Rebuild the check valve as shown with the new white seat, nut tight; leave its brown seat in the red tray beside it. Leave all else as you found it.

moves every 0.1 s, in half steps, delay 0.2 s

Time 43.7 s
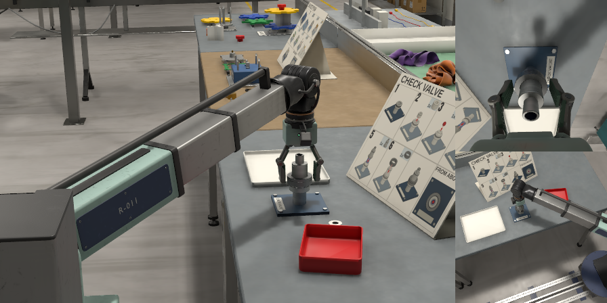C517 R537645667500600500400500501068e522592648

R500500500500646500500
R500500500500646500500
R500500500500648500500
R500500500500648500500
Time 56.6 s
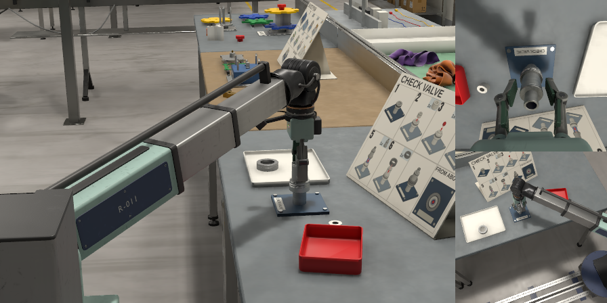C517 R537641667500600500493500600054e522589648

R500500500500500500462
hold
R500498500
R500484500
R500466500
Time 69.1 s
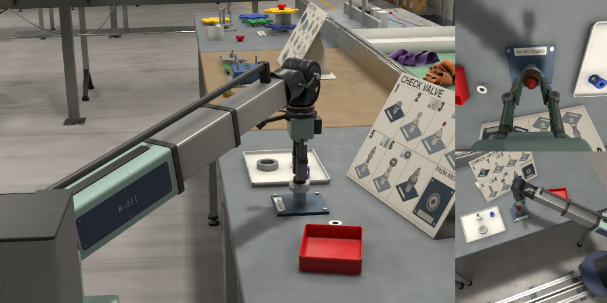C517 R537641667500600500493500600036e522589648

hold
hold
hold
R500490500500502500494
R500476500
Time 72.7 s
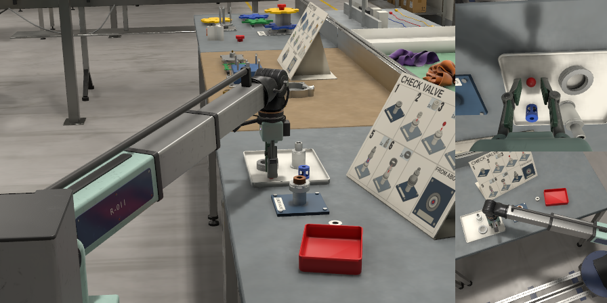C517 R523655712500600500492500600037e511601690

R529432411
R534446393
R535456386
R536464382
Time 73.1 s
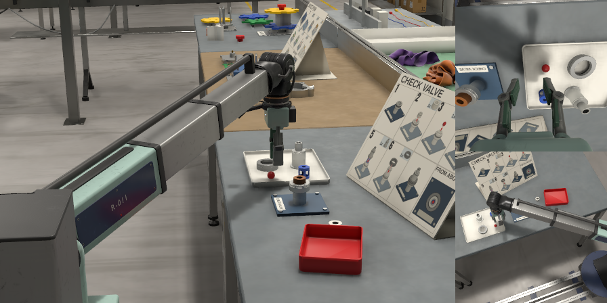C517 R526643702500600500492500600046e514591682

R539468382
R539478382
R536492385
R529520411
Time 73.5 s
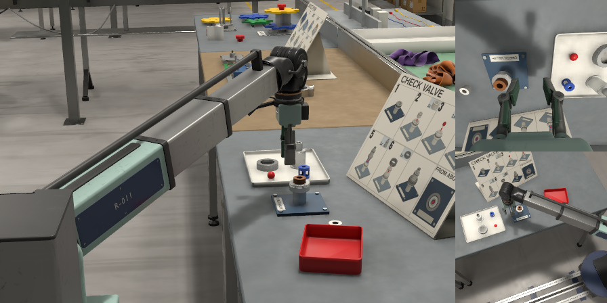C517 R533637682500600500492500600046e518585664

R518542441
R510548471
R504540490
R503522497
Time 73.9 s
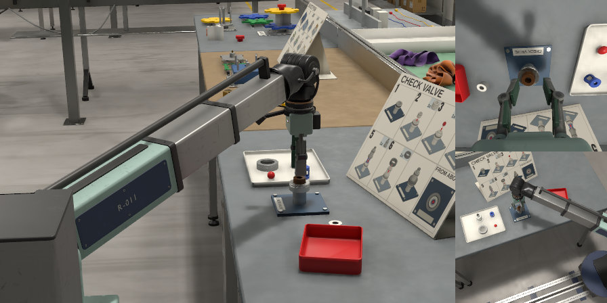C517 R537640668500600500492500600046e522586649

R500510500
hold
hold
hold
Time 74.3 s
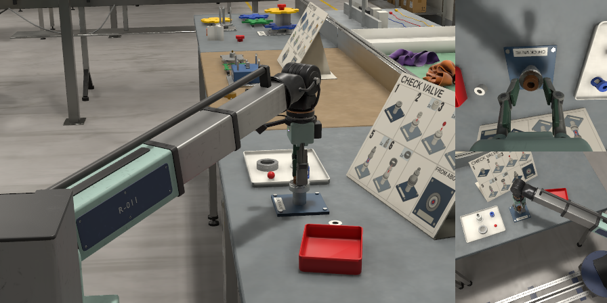C517 R537644667500600500492500600046e522591648

hold
R500500500500500500460
R500500500500500500460
R500500500500500500460
R500500500500500500460
hold
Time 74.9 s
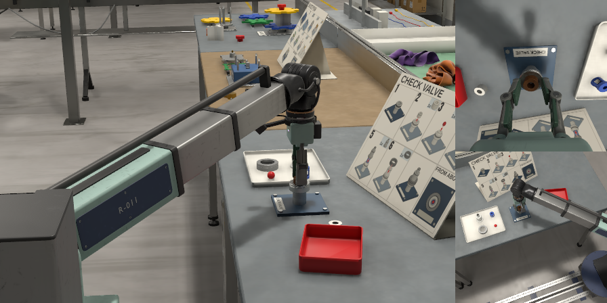C517 R537644667500600500492500600030e522591648

hold
R500498500
R500484500
R501468499
R502444489
R503432473
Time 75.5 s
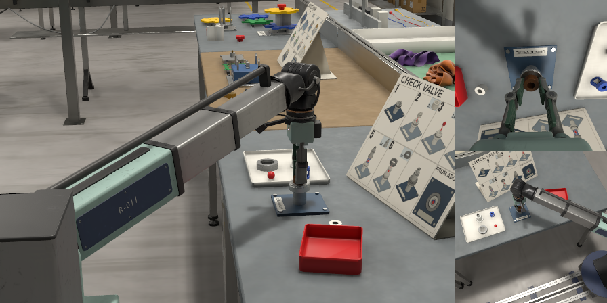C517 R537643667500600500492500600028e522591648

R508446440
R513474410
R518504384
R518522372
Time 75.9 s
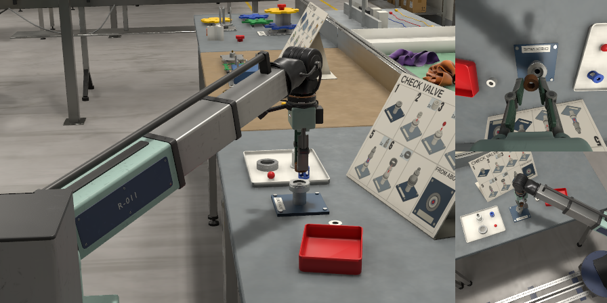C517 R538633662500600500492500600028e522582644

R518530369
R520532367
R520534367
R520534367
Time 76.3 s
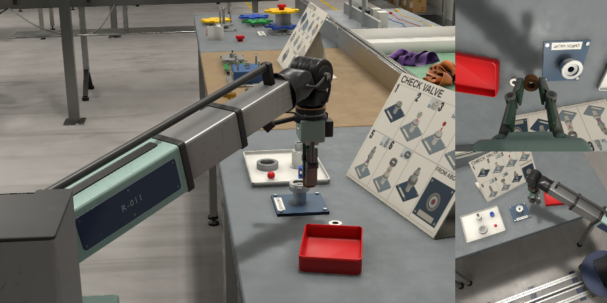C517 R541637641500600500492500600028e524584626

R520534367
R518536369
R519544374
R516552383
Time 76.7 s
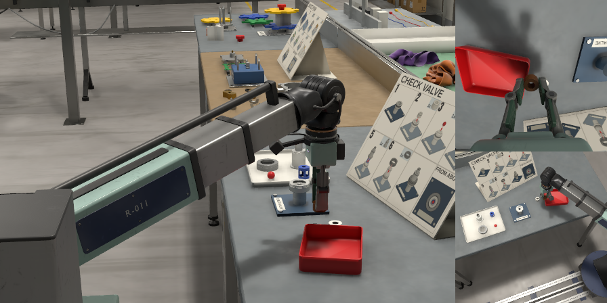C517 R544642619500600500492500600028e525590606

R512558412
R508558443
R506548473
R501536490
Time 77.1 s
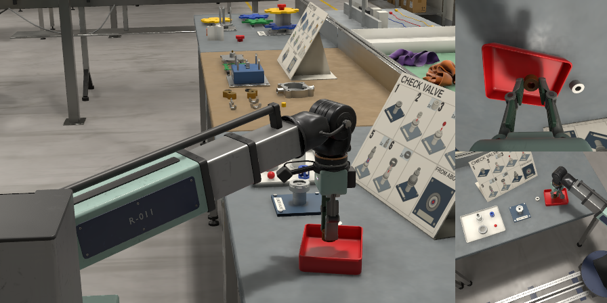C517 R547651601500600500492500600028e526597588

hold
R500508500
R500502500500502500500
hold
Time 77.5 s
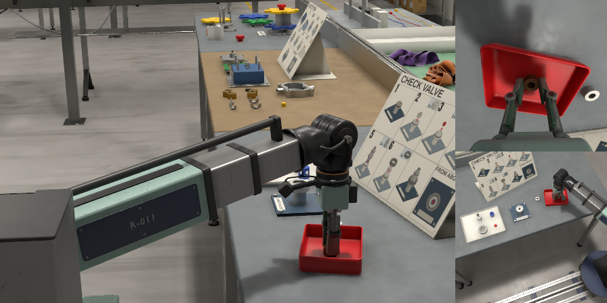C517 R547656599500600500492500600028e526602585

hold
hold
R500500500500500500517
hold
hold
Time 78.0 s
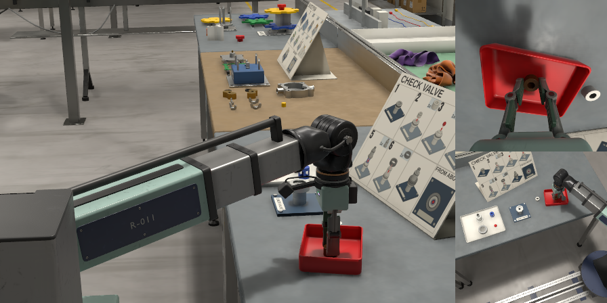C517 R547656599500600500493500600028e526603585

hold
hold
hold
R501486501
R502470507500500500504
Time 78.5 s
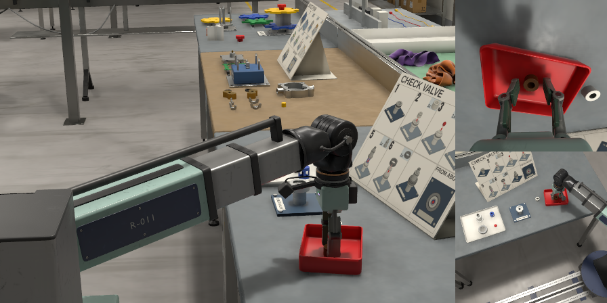C517 R547656599500600500493500600045e526603585

R506452532
R512442562
R516450593
R521464615
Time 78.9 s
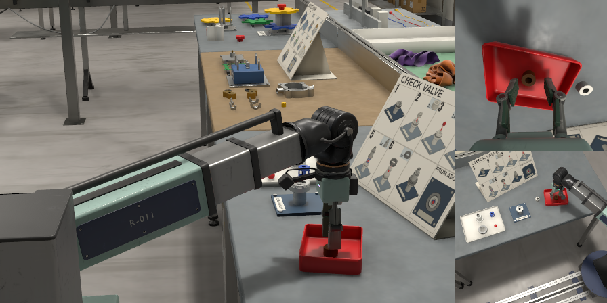C517 R548651602500600500493500600049e527599587

R521482623
R521494621
R517506595
R512514564
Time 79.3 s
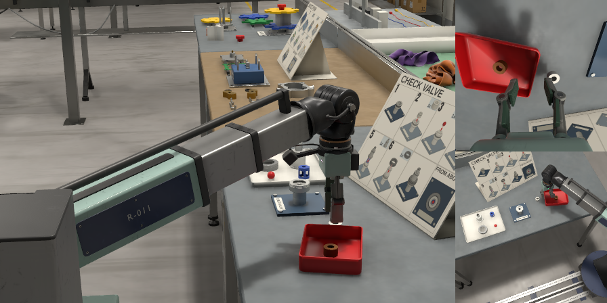C517 R551646620500600500493500600049e531593602

R506512535
hold
hold
hold
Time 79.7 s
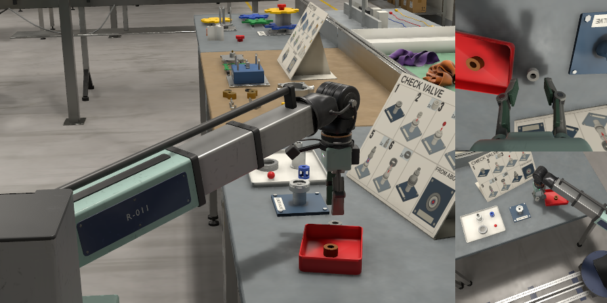C517 R553647630500600500493500600049e534594614

hold
R501512501
R503526503
R503542503
R503550503
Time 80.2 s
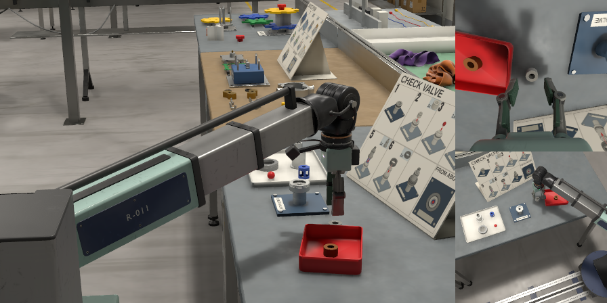C517 R553648631500600500493500600049e534595615

R501546501
R501536501
R500520500
hold
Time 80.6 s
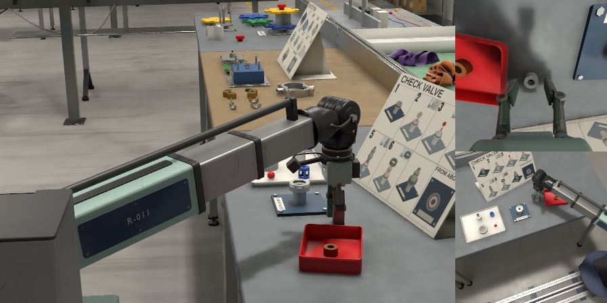C517 R554656631500600500493500600049e535601615

hold
hold
R500500500500500500460
R500500500500500500460
R500500500500500500460
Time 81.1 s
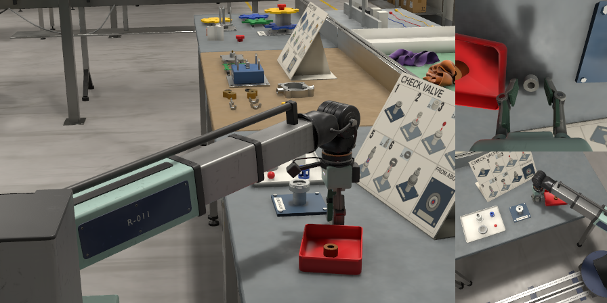C517 R554658631500600500493500600049e535603615

R500500500500500500460
R500502500500500500490
R500502500500500500490
R500498500500500500490
R500486500
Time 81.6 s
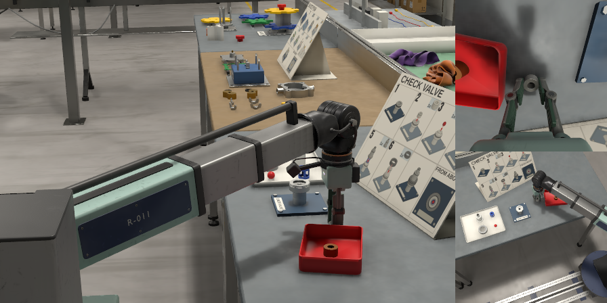C517 R554658631500600500493500600027e535603615

R500466503
R494438513
R486416531
R472420561506500500500
R460434590511500502500
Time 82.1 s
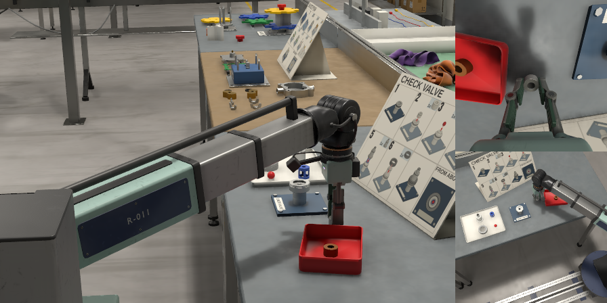C517 R553653632500600500493500600027e535599615

R449454610514500502500
R446466621516500501500
R443476621516500501500
R447486613517500502500
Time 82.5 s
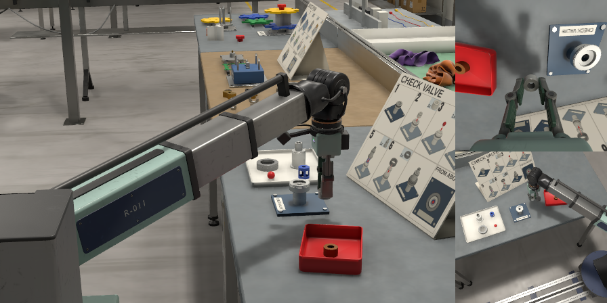C517 R548641644500600504493496600027e530589624

R458498592
R471510563510500501500
R486512533
R492508515
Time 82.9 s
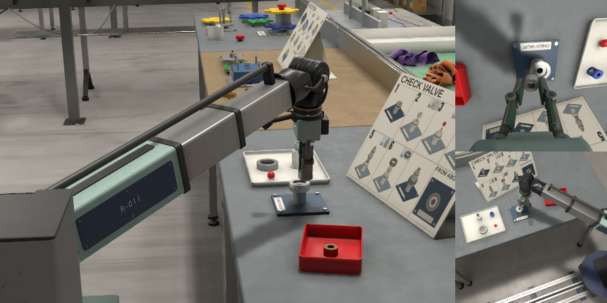C517 R539638663499599513493487599027e524587637

hold
hold
hold
R501508499
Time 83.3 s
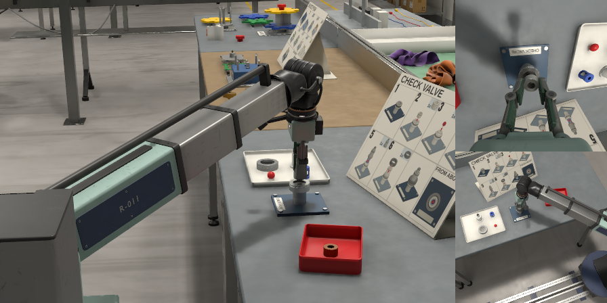C517 R537640667499599515493485599027e522588640

R501516499
R501518499
R500516500
R500510497
R500506492
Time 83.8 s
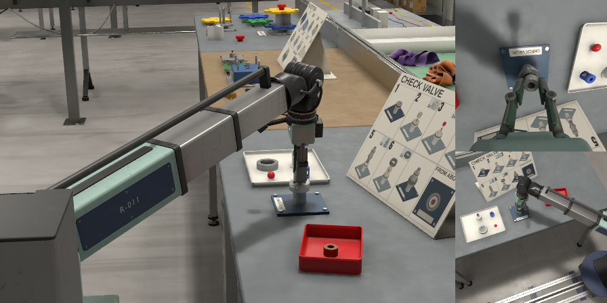C517 R537642667499599515493485599027e522590639

R501504493493500499500
R500504497486500501500
R500504503477500498500
R500504506474500499500
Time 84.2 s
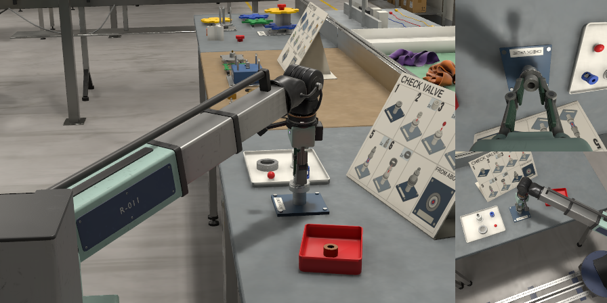C517 R537643666499599515493485599027e522591639

R499504504480500498500
R500506503487500499500
hold
hold
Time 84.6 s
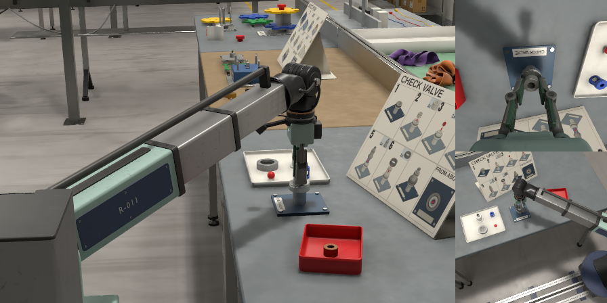C517 R537644667500600502493498600027e522591646

hold
R500502500500500500518
hold
hold
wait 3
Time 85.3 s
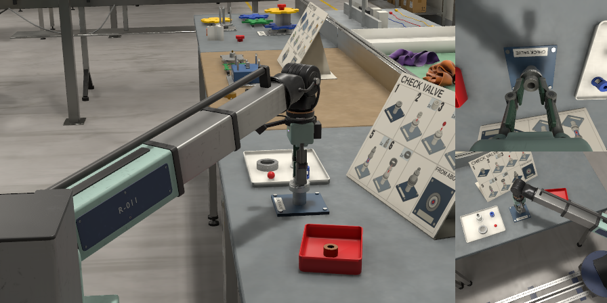C517 R537644667500600500493500600027e522591648

hold
hold
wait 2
R500486500
R499468504
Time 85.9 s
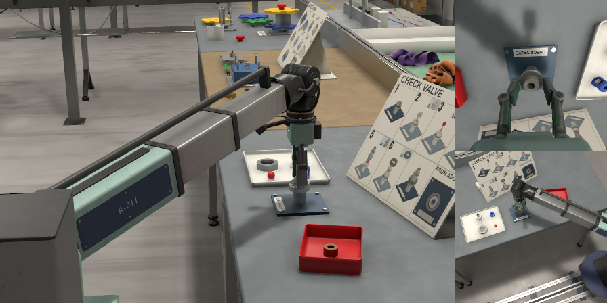C517 R537644667500600500493500600046e522591648

R497442516
R489428533500500500491
R478446566
R470478594
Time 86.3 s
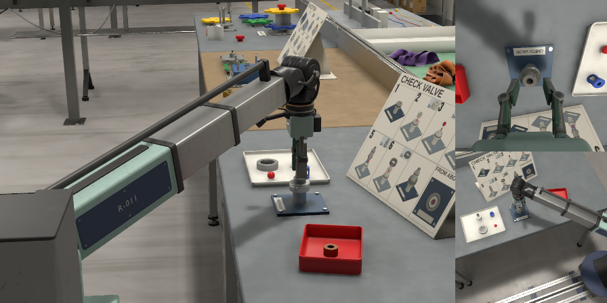C517 R537638669500600500493500600046e522588648

R464512615
R461530621
R461538621
R461540621
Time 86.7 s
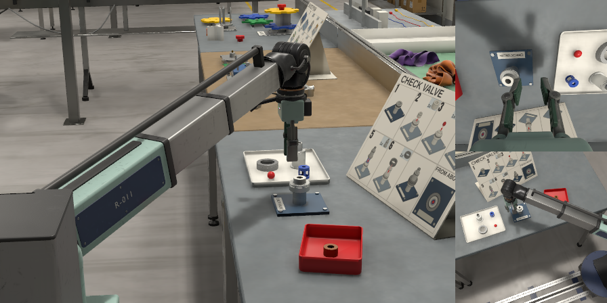C517 R532635683500600500493500600037e519582661

R463544617
R465544608
R472542582
R480538555
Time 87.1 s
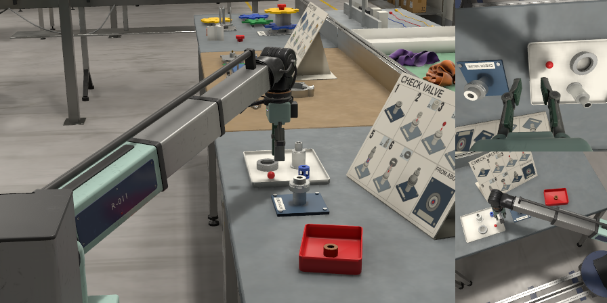C517 R526642703500600499493501600037e514588680

R489524528
hold
hold
hold
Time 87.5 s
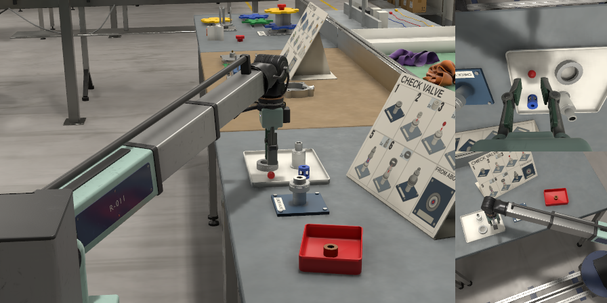C517 R523647712500600500493500600037e511593690

hold
R501512501
R501524501
R503540500
R501550499
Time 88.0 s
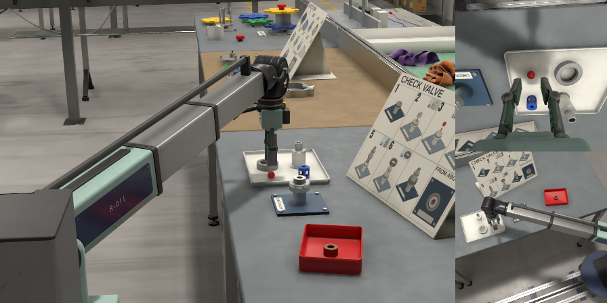C517 R523648713500600500493500600037e511594691

R501546499
R500536500
hold
hold
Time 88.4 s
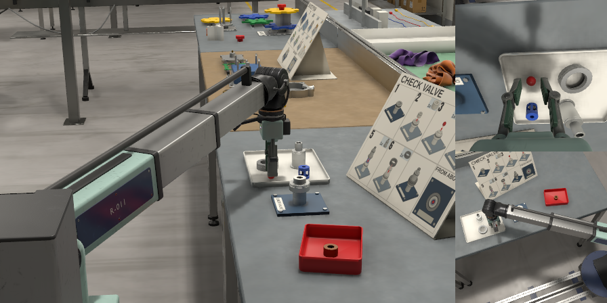C517 R523656712500600500493500600037e511600690

R500502500
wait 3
R500500500500500500478
hold
hold
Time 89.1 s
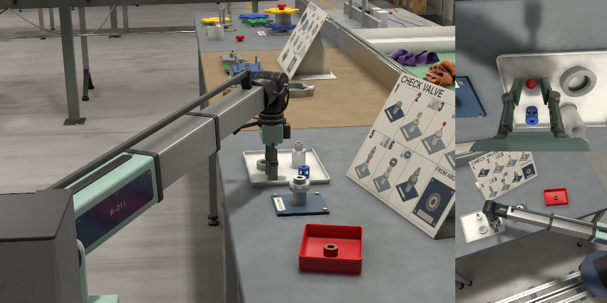C517 R523657712500600500493500600037e511602690

hold
R500498500
R500486500
R500468497500500500494
